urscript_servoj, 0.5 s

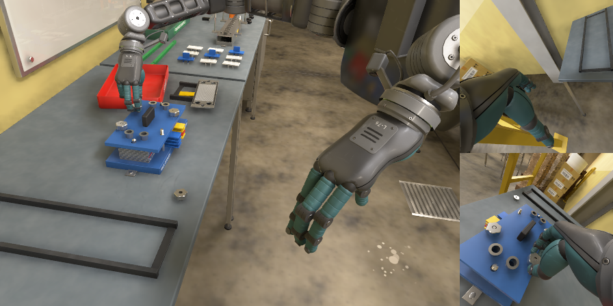R joints 93 78 -101 88 122 -59 -58, 526 -437 88, -1 1 -100, 55 83 0, 22, tips 16 28 124, 24 65 125, 6 65 124, -10 43 56. L joints 59 56 -39 126 57 -98 51, 496 234 229, 0 0 -100, -100 0 0, 96, tips 15 12 123, 21 -106 124, 4 -106 125, -12 -107 122. Torso joints 261. Base. Camera 792 433 533, -46 -69 -56, -85 53 5
servoj([1.6182, 1.3701, -1.7617, 1.5384, 2.1318, -1.0283, -1.0040]) # right
rq_move(197) # right
set_thumb([0.016, 0.028, 0.124]) # right
set_index([0.024, 0.065, 0.125]) # right
set_middle([0.006, 0.065, 0.124]) # right
set_ring([-0.010, 0.043, 0.056]) # right
servoj([1.0320, 0.9825, -0.6893, 2.1974, 1.0019, -1.7114, 0.8970]) # left
rq_move(0) # left
set_thumb([0.015, 0.012, 0.123]) # left
set_index([0.021, -0.106, 0.124]) # left
set_middle([0.004, -0.106, 0.125]) # left
set_ring([-0.012, -0.107, 0.122]) # left
set_torso([0.261])
set_base([0.000, 0.000, 0.0000])

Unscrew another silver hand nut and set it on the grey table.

servoj([1.5652, 1.2205, -1.7066, 1.3125, 2.2638, -1.3404, -1.4825]) # right
rq_move(192) # right
set_thumb([0.016, 0.026, 0.124]) # right
set_index([0.024, 0.068, 0.125]) # right
set_middle([0.006, 0.067, 0.125]) # right
servoj([1.0306, 0.9837, -0.6887, 2.1981, 1.0024, -1.7104, 0.8970]) # left
set_base([0.000, 0.000, -0.0004])
